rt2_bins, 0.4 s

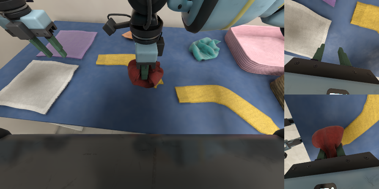R 439 -7 127, 0 1 -100, 100 3 0, 24. L 517 321 142, 0 0 -100, 0 -100 0, 44. Base. Head 0 61. Camera 214 0 375, 48 0 -88, 0 -100 0

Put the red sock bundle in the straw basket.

0 128 128 128 128 128 128 200 128 128 128 128 128 128 152 127 122 128 128 128
